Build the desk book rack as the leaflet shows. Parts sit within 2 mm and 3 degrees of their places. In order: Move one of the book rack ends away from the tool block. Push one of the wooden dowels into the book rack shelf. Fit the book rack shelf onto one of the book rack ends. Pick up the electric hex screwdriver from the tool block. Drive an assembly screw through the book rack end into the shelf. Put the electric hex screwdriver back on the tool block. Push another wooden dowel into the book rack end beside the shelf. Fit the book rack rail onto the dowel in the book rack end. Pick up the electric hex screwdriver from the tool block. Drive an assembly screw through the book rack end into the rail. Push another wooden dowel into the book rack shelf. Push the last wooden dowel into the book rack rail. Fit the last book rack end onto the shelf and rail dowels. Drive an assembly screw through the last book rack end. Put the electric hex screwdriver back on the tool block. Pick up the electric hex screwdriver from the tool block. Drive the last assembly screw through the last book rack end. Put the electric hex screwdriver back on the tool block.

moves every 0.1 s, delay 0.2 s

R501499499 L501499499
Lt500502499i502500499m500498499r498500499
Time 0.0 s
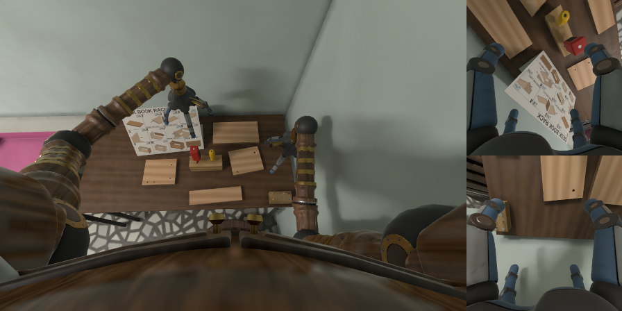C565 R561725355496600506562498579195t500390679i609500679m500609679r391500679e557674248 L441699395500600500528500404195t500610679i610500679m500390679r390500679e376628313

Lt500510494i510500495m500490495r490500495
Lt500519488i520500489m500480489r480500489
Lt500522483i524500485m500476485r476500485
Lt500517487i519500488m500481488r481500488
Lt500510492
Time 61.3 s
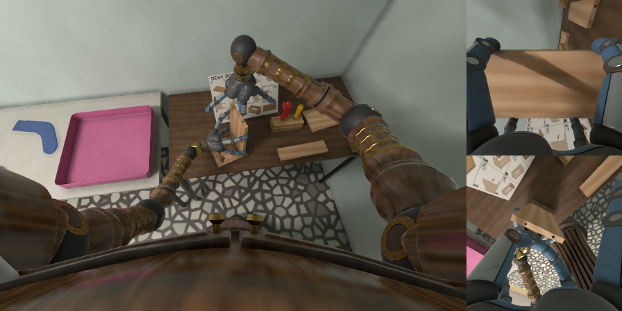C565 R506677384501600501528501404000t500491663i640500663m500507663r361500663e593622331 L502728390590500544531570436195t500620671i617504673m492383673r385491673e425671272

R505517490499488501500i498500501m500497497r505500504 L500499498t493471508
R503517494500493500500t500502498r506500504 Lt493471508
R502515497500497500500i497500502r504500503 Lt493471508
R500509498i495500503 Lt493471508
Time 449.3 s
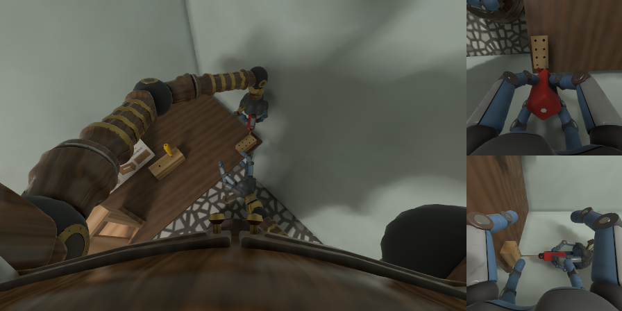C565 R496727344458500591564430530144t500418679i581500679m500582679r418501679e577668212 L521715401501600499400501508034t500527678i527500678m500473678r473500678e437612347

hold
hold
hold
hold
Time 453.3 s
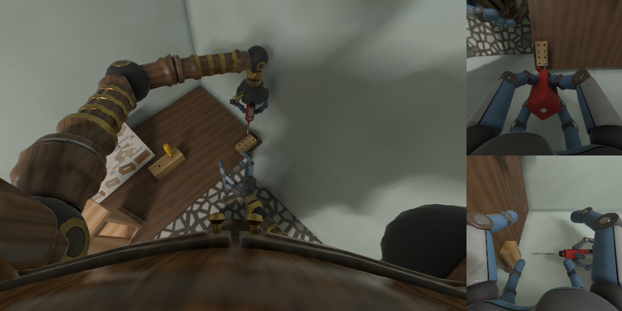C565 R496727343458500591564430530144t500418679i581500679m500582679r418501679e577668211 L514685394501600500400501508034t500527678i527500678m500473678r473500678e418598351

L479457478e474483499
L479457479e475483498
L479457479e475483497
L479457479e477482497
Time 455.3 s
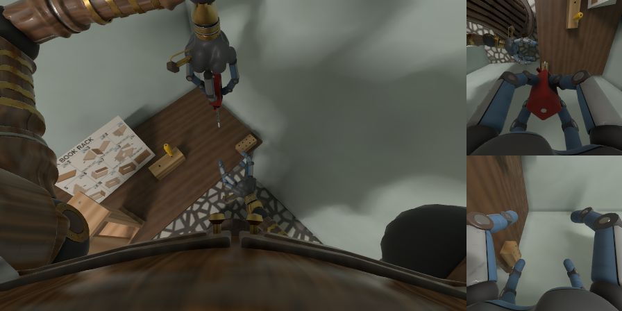C565 R496728344458500591564429530144t500418679i581500679m500582679r418501679e578668212 L482619362501600499400501508034t500527678i527500678m500473678r473500678e380564343

hold
L502499498
hold
hold
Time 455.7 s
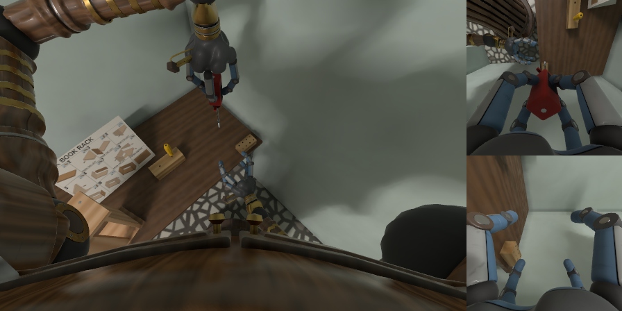C565 R496728344458500591564429530144t500418679i581500679m500582679r418501679e578668212 L482619362501600499400501508034t500527678i527500678m500473678r473500678e381564344

hold
B499502502
L500498499 B494507508
B486513518
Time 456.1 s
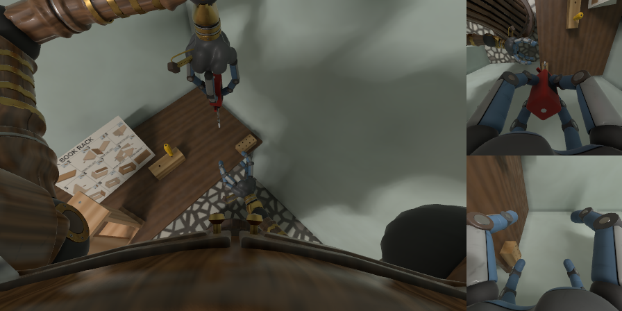C565 R496728344458500591564430530144t500418679i581500679m500582679r418501679e577668212 L482619362501600499400501508034t500527678i527500678m500473678r473500678e380564343

B479521528
B472528536
B466533543
B461537549
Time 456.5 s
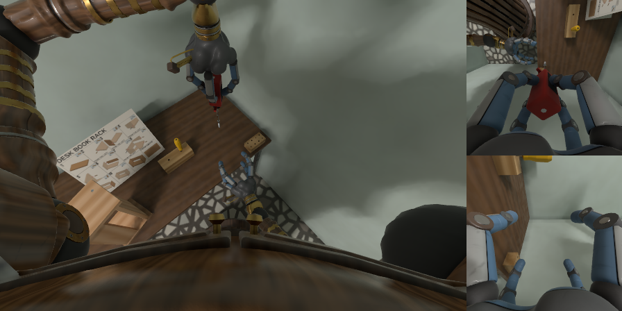C565 R495728342458500591564430530144t500418679i581500679m500582679r418501679e576667210 L481619361500600499400500508034t500527678i527500678m500473678r473500678e378563342

B458541554
B455543558
B452544561
B451545562
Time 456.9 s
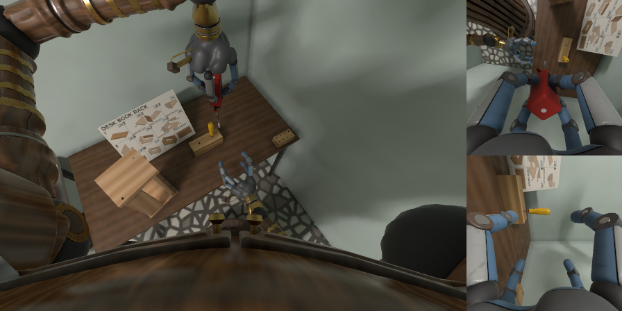C565 R496728343458500591564429530144t500418679i581500679m500582679r418501679e578668211 L482619361501600499400501508034t500527678i527500678m500473678r473500678e381564343

Lt500468480i454503465r548500462 B452545562
B454543559
B457540555
B461537551
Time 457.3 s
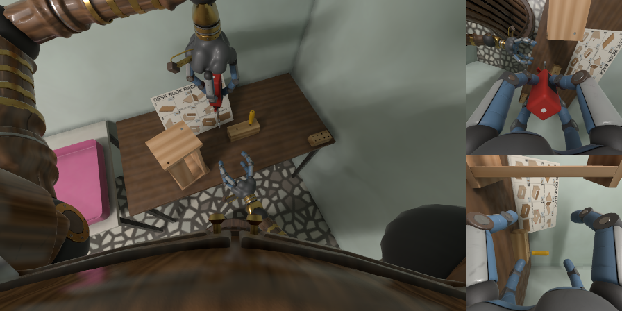C565 R496727343458500591564429530144t500418679i581500679m500582679r418501679e579668212 L482619362501600499400501508034t500528678i527500678m500473678r473500678e382564344

B466533545
B472528537
B479521528
B486515520
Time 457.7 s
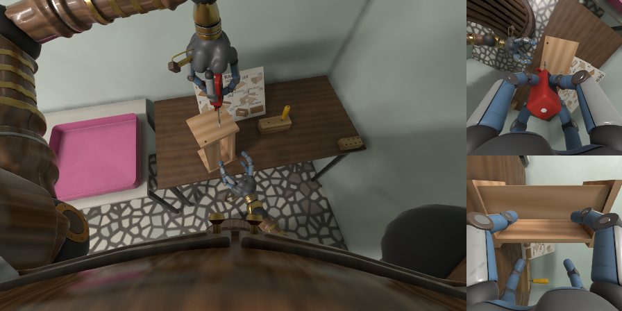C565 R497728344458500591564429530144t500418679i581500679m500582679r418501679e579668213 L483619362501600499400501508034t500528678i527500678m500473678r473500678e382564345

B493508511
hold
Li454502464m500546466
hold
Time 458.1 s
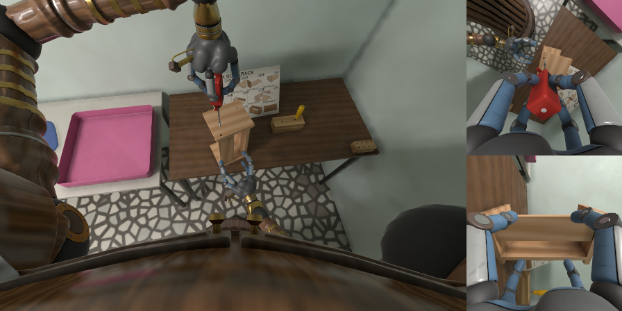C565 R497728344458501591564429530144t500418679i581500679m500582679r418501679e578668213 L483619363501600499400501508034t500528678i527500678m500473678r473500678e382564344

hold
L498497495500500500500
hold
hold
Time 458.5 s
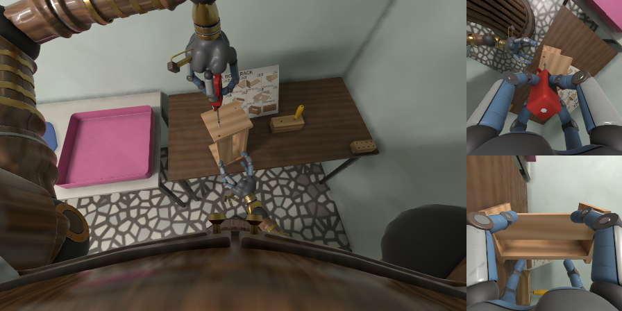C565 R496728343458500591564430530144t500418679i581500679m500582679r418501679e577668211 L482619362501600499400501508034t500528678i527500678m500473678r473500678e380564343

L501499500
hold
hold
R498499504 L501504496
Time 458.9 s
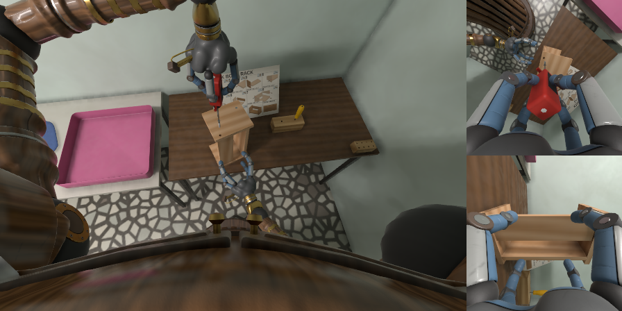C565 R496728344458500591564429530144t500418679i581500679m500582679r418501679e578668212 L482619362501600499400501508034t500528678i527500678m500473678r473500678e381564344

R494499511 L500510493
R490499518 L499514494
R488499521500499500500 L499515497
R490500520 L500515498
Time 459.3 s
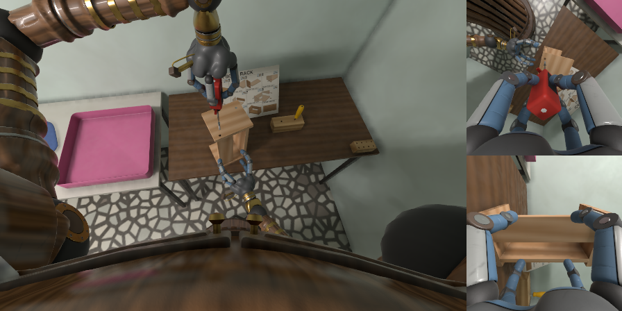C565 R493728349458500591564429530144t500418679i581500679m500582679r418501679e575669216 L482623361500600499400501508034t500528678i527500678m500473678r473500678e380567343

R492500516 L501512498
R493499513 L502505498
R494499512 L501500498
R495499511
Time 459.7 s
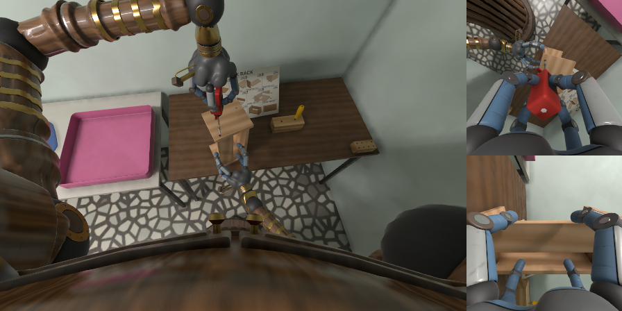C565 R489728356457500590564429531144t500418679i581500679m500582679r418501679e572671222 L482629360501600499400501508034t500528678i527500678m500473678r473500678e380570343

R496499508
R498499504
hold
hold
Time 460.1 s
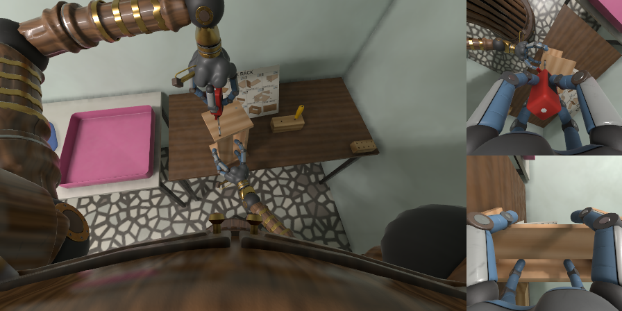C565 R487728361457500590564429531144t500418679i581500679m500582679r418501679e569672225 L482629360501600499400501508034t500528678i527500678m500473678r473500678e380570343

Rt500502500i497500500m500497500r503499500
R500499499t500508500i492500500m500491500r509499500
Rt500511500i488500500m500488500r512500500
Rt500509500i488500500m500488500r512500500
Rt500506500i488500500m500488500r512500500
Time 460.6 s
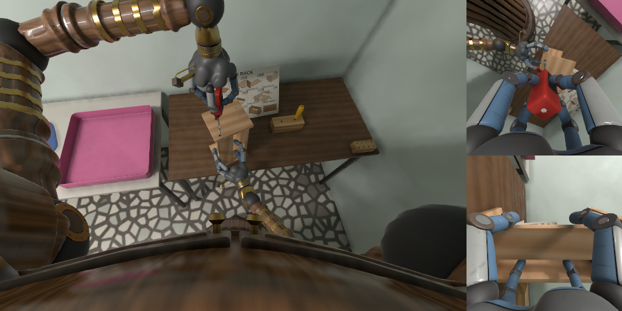C565 R487728361457500590564430531129t500426679i574500679m500574679r426500679e569672225 L482629360501600499400501508034t500528678i527500678m500473678r473500678e380570343

Rt500507500i488500500m500488500r512500500
Rt500511500i501501500m500501500r499500500
Rt500513498i480502497m501481497r519499497
Rt500526493i459502488m502460488r540498488
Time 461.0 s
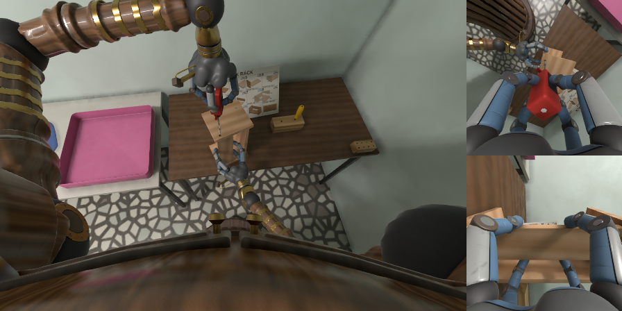C565 R487728361457501590564429531114t500432680i567499679m499566679r433501679e569672225 L482629360501600499400501508034t500528678i527500678m500473678r473500678e380570343

Rt500537487i445502478m502444477r556497477
Rt500537488i451507480m507449479r551493479
Ri461516484m513453481r547486481
Ri466522487m517455482r545481482
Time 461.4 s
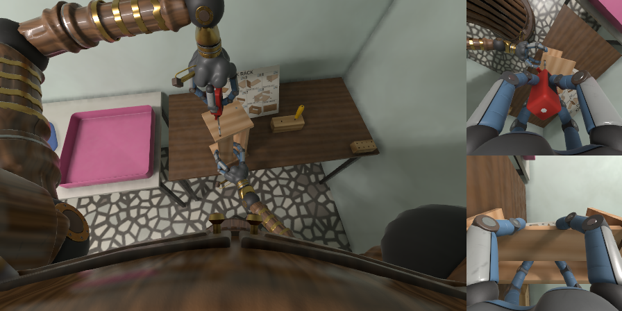C565 R487728361457501590564430531099t500438678i550487675m489556676r443511677e569672225 L482629360501600499400501508034t500528678i527500678m500473678r473500678e380570343

Ri466524486r545479482
Ri466526486m518455482r545477481
Ri465527485m519455481r545475481 L501499498
Ri465529485m520455482r545473481 L503503497500500501500
Ri465531484m521455481r545472480 L504507496
Rt500533489i465533484m522455481r545470480 L503508497
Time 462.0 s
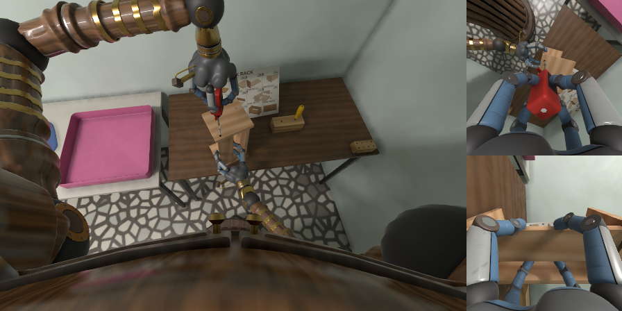C565 R487728361457501590564430531099t500438678i550487675m489556677r442510677e570672225 L482630360500600499400500508034t500528678i527500678m500473678r473500678e381571343

Ri465534484m523455481r545468479 L501507498e501502500
Rt499533489i465536483r545466479 L501507498e500500500
Rt499533489i465537483m524455481 L501506499501500500500e501503500
Rt499533489i464537483m525455481 L501506499e499506499
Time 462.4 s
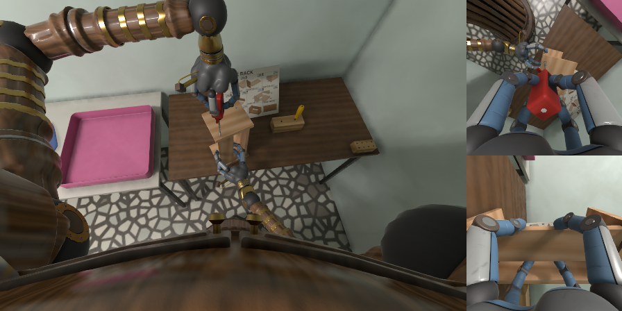C565 R487728361457501590564430531099t500438678i551487675m490556677r442510677e569672225 L483634359500600498400500508034t500528678i527500678m500473678r473500678e381572343

L501505498e499506499
Rt499533489m527455480 L501504498e501504500
L501504498e500502500
hold
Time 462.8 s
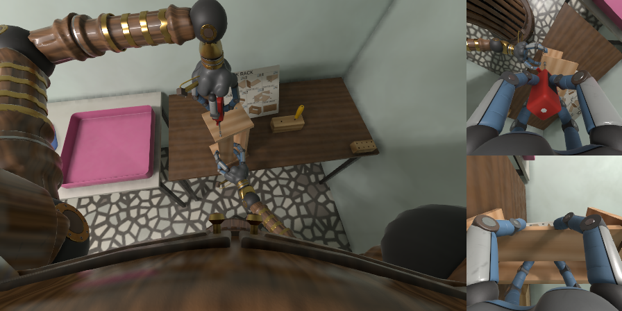C565 R487728361457501590565430531099t500438678i551487675m490556677r443510677e569672225 L483637359500600499400500508034t500528678i527500678m500473678r473500678e381574343

Rt499533489m529455479
L500502499
Rt499533489i464537482m531455479
hold
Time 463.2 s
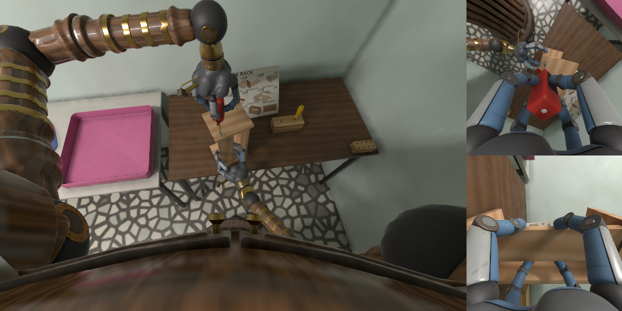C565 R487728361457501590565430531099t500438678i551487675m490556677r443510677e569672225 L483638360500600499400500508034t500528678i527499677m499473678r473501678e381574343

Rt499533489m532455479
hold
Rt499533489m533455478 L500503498i455504465m502546467r549498461
Rt499533489 L500504498
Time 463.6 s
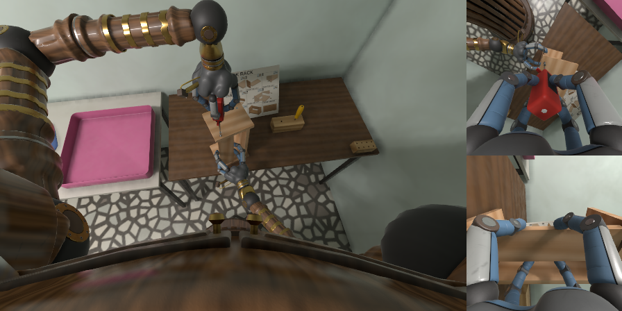C565 R487728361457500590565430531099t500438678i551487675m490556677r443510677e569672225 L483638360500600499400500508034t500528678i527499677m499473678r473501678e381574343

Rt499533489 L500505498
Rt499533489 L500506498
Rt499533489
Rt499533489 L500506498
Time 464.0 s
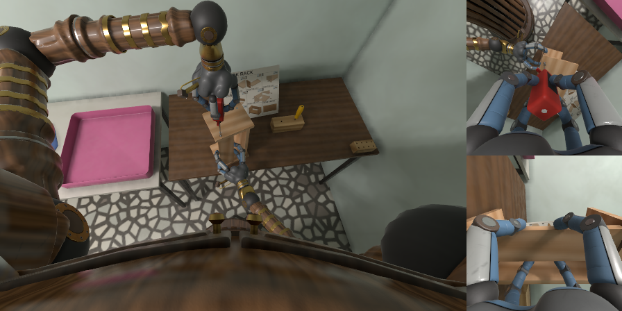C565 R487728361458500591565430531099t500438678i551487675m490556677r443510677e569672226 L483638360500600500400500508034t500527678i527499677m499473678r473501678e381575343

Rt498533489i464537483
Rt498533489 L500506498t499468480i455505466m503546467r549497461
Rt498533489
Rt498533489i465537483 L500506498
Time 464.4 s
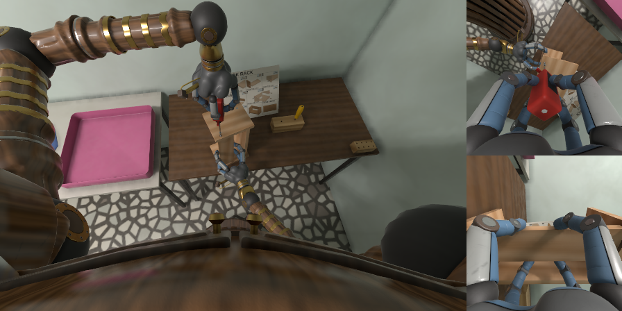C565 R487728361458500591565430531099t500438678i551487676m490556677r443510677e569672226 L483639360500600500400500507034t500527678i527499677m498473678r473501678e381575343

Rt498533489 L500506498
Rt498533489 L500506498
Rt498533489
Rt498533489 L500506498
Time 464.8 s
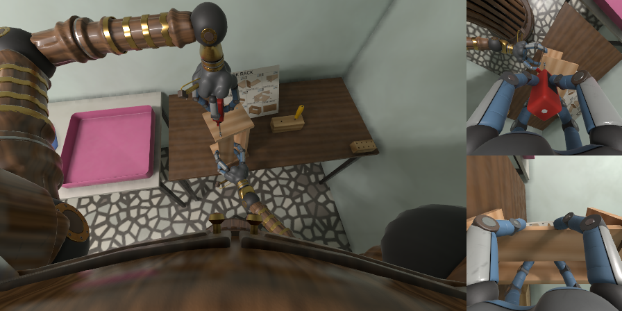C565 R487728361458500591565430531099t500438678i551487676m490556677r443510677e569672226 L483639360500600500400500507034t500527678i527499677m498473678r473501678e381575343

Rt498533489r546466479 Lt499468480i455506466m504546467r549496461
Rt498533489 L500506498
Rt498534489
Rt498534489 L500506498
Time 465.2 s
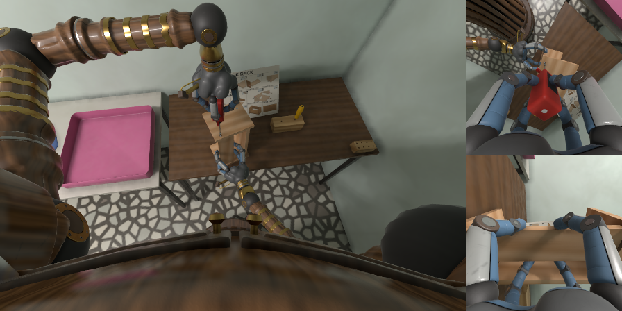C565 R487728361458500591565430531099t500438678i551487676m490556677r443510677e569672226 L483639360500600500400500507034t500527678i527499677m499473678r473501678e381575343

Rt498533489 L501506498
Rt498533489 L501506498
Rt498534489 L500506498
Rt498534489 L500506497
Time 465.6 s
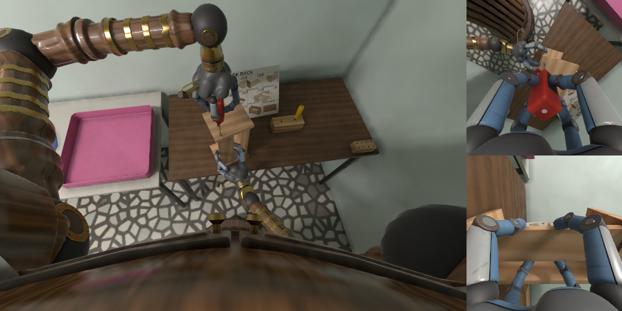C565 R487728361458500591565430531099t500438678i551487676m490556677r443510677e569672226 L483640360500600499400500507034t500527678i527499677m498473678r473501678e381576343

Rt498534489 L500506497t499468480i455507466m505546467r549495461
Rt498533489 L500506498
Rt498534489
Rt498534489m533455479
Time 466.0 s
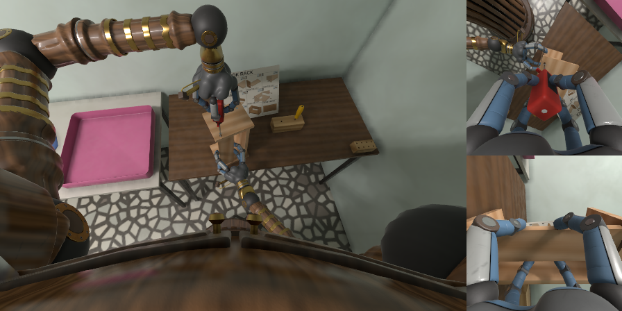C565 R487728361458500591565430531099t500438678i551487676m490556677r443510677e569672226 L483640360500600500400500507034t500527678i527499677m498473678r473501678e381576343

Rt498534489 Lt499468480i455508466m506546467
Rt498534489 Lt499468480
Rt498534489 Lt499468479r549495460
Rt498534489 Lt499468479
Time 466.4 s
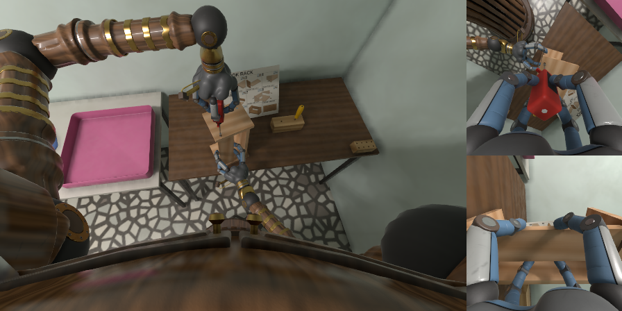C565 R487728361458500591565430531099t500438678i551487676m490556677r443510677e569672225 L483641360500600499400500506034t500528678i527499677m499473678r473501678e381576343

Rt498534489 Lt499468479
Rt498534489 Lt499468480r549494460
Rt498534489 Lt499468480
Rt498534489 Lt499468480i455509466
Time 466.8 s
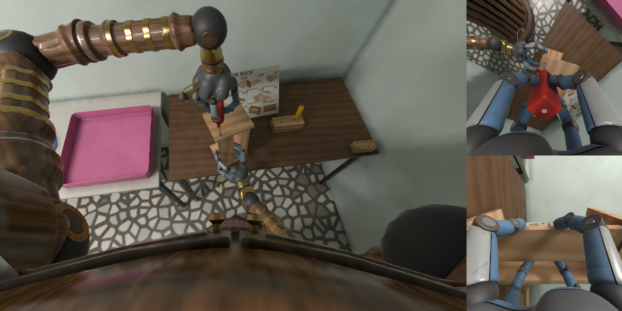C565 R487728361458500591565430530099t500438678i551487676m490556677r443510677e569672225 L483641360500600499400500506034t500527678i527499677m499473678r473501678e381576342

Rt498534489 Lt499468480m507546467
Rt498534489 Lt499468480
Rt498534489 Lt499468480
Rt498534489 Lt499468480
